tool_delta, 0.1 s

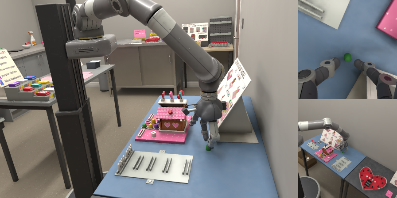R 189 496 844, 0 100 5, -14 -5 99, 30, tips 0 -28 176, 30 122 159, 0 25 178, -30 123 159. Base. Camera 546, -3 34 94, 100 9 0

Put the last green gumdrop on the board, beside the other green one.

R499502508500500500499t500500500i500504496m500500500r500503498 B500500500
